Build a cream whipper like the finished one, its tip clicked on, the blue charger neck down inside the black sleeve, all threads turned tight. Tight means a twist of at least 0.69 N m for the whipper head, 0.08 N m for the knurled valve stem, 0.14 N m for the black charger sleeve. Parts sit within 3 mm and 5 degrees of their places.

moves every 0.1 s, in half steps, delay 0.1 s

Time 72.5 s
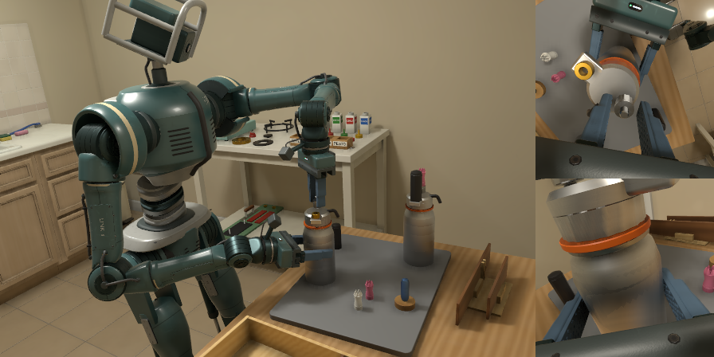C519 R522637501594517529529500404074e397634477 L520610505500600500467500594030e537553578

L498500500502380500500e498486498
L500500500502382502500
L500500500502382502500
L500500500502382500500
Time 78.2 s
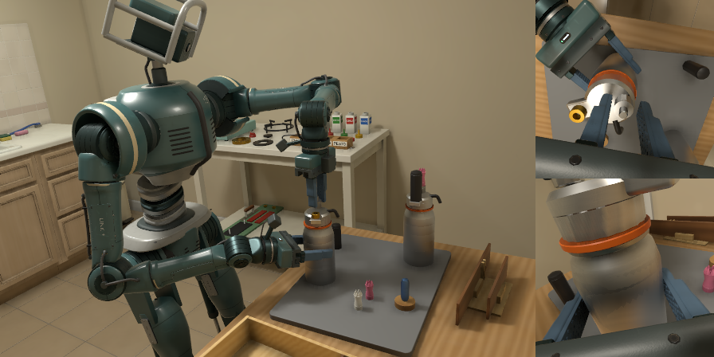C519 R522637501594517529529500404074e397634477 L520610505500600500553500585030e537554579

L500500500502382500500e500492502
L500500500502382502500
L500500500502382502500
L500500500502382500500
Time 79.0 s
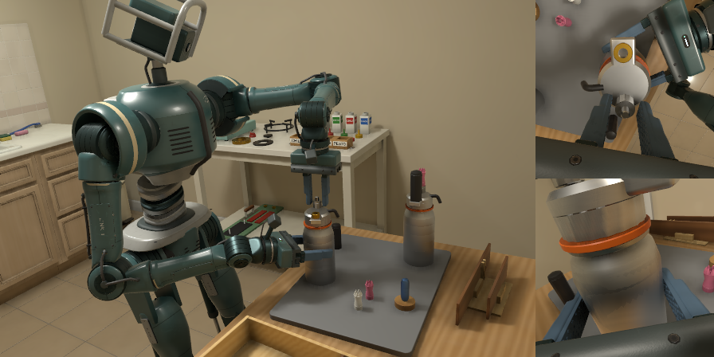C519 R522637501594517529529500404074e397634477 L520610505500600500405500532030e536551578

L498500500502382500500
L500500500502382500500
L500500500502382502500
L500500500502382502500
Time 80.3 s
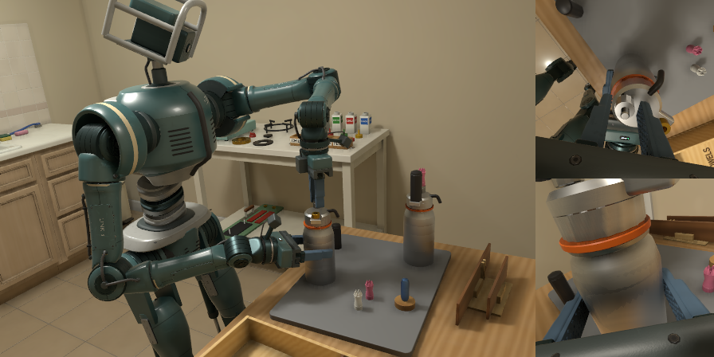C519 R522637501594517529529500404074e397634477 L520610505500600500520500402030e536548578

L500500500
hold
hold
hold
L500500500498528500500
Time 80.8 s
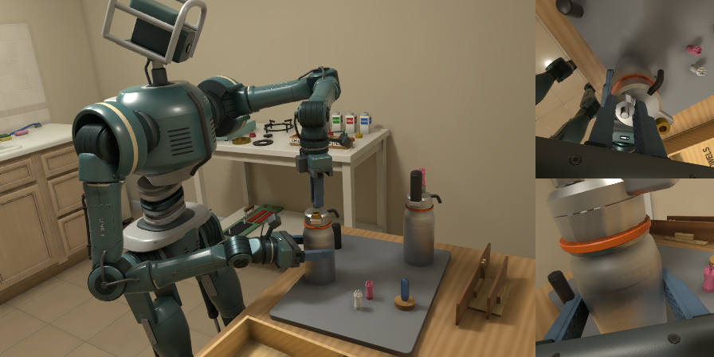C519 R522637501594517529529500404074e397634477 L520610505500600500520500402020e536548578

L500502500498574500500
L500502500498606500500e500502500
L500502500498616500500
L500502500496620498500
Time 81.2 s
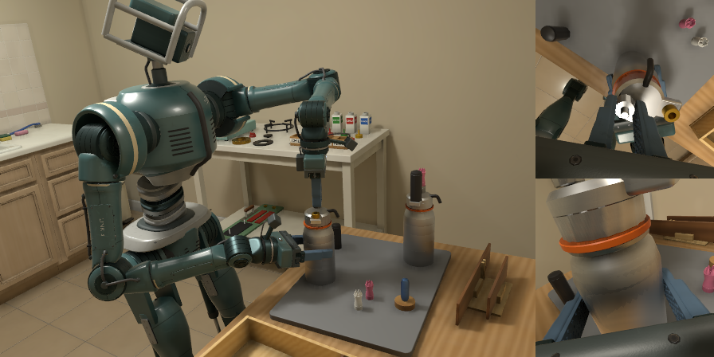C519 R522637501594517529529500404074e397634477 L520610505500600500484500401020e536548578

L500502500496620500500
L500502500496618500500
L500502500498618500500
L500502500498620500500e500502500
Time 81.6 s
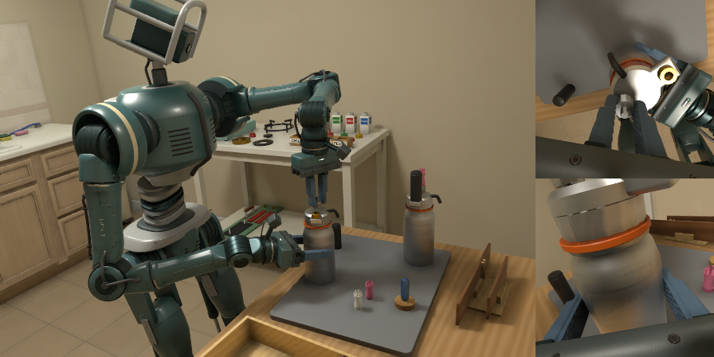C519 R522637501594517529529500404074e397634477 L520610505500600500408500461020e536551578

L500502500498620500500
L500502500496618500500
L500502500496618500500
L500502500498618498500
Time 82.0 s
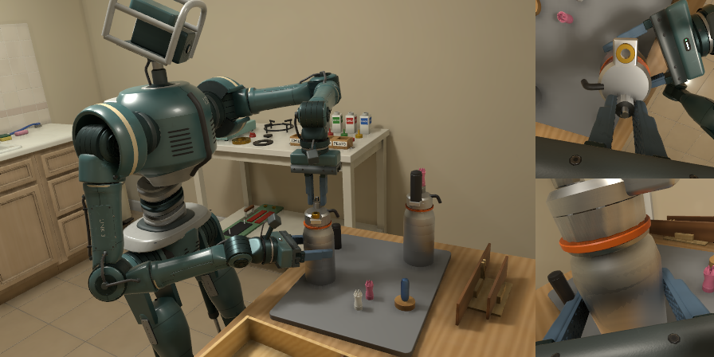C519 R522637501594517529529500404074e397634477 L520610505500600500412500548020e536552578

L500502500498618498500
L500502500498618498500e500498500
L502502500498620498500
L502502500496620500500
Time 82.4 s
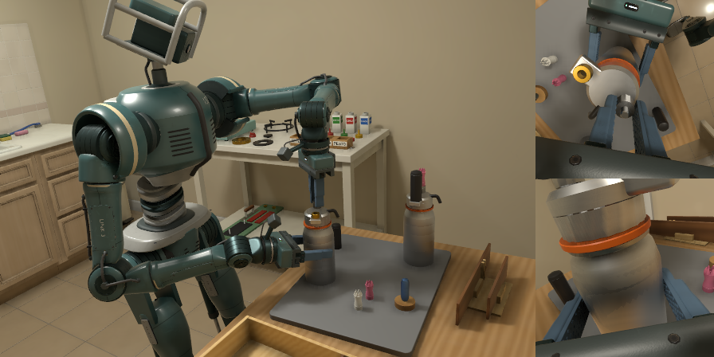C519 R522637501594517529529500404074e397634477 L520610505500600500483500598020e536553578

L500502500496618500500
L500502500496618498500
L500502500498620498500
L500502500498618500500
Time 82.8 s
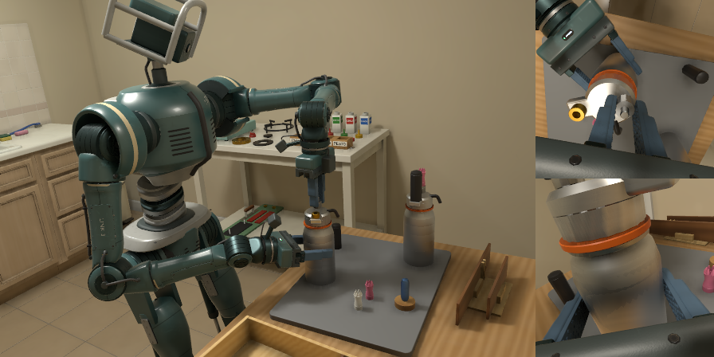C519 R522637501594517529529500404074e397634477 L520610505500600500567500575020e537554578

L500502500498618500500e500502500
L500502500498592500500
L500502500498544500500
hold
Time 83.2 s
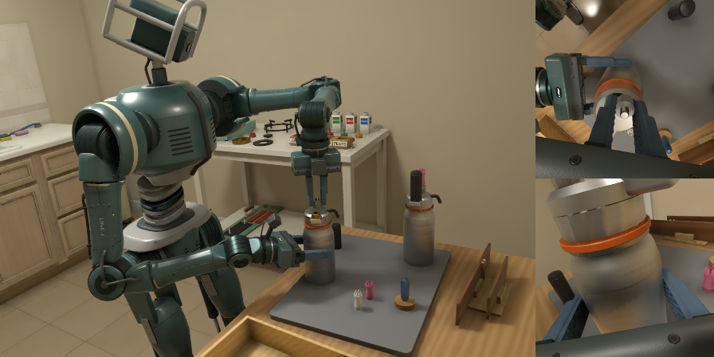C519 R522637501594517529529500404074e397634477 L520610505500600501600500502020e537555578

hold
L500500500500498500510
hold
hold
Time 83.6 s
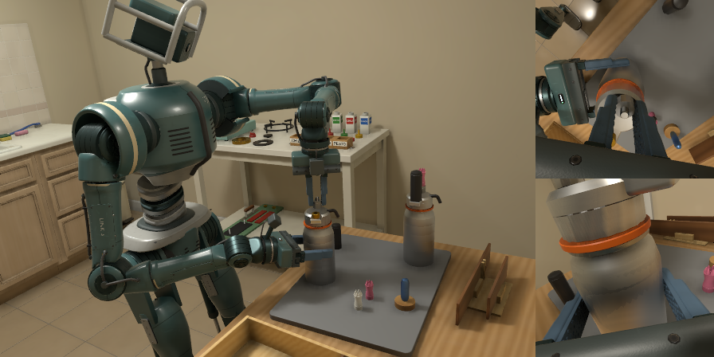C519 R522637501594517529529500404074e397634477 L520610505500600500600500497020e537555578

L500500500
L500500500500492500500
L500500500500450500500
L500500500502406502500
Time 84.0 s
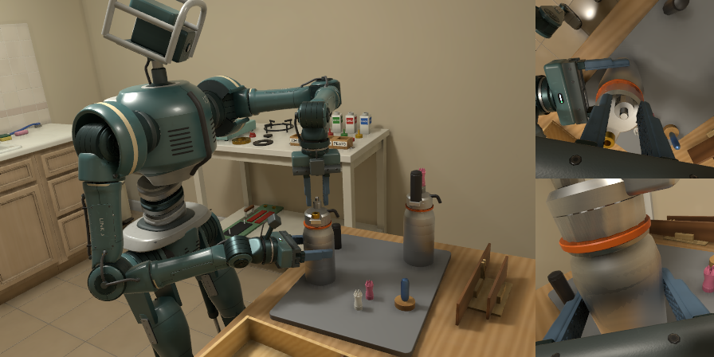C519 R522637501594517529529500404074e397634477 L520611505500600500600500500030e537555578

L500500500502386502500
L500500500502382500500
L500500500502382500500e500492502
L500500500502382502500
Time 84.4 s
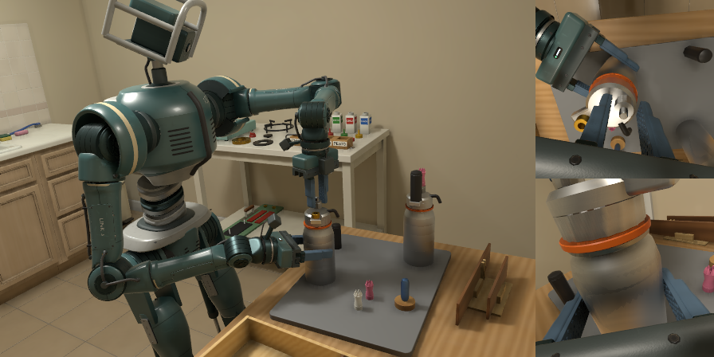C519 R522637501594517529529500404074e397634477 L520611505500600500570500571030e537555578

L500500500502382502500
L500500500502380502500
L500500500502380500500
L500500500502382500500e498486498
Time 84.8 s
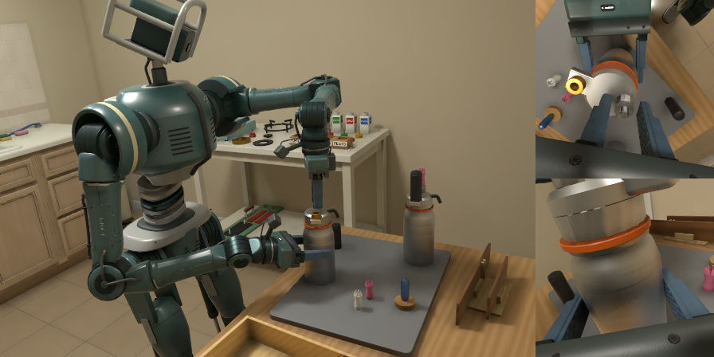C519 R522637501594517529529500404074e397634477 L520611505500600500488500599030e537554579

L500500500502382502500
L500498500502382502500
L500500500502382500500
L498500500502382500500
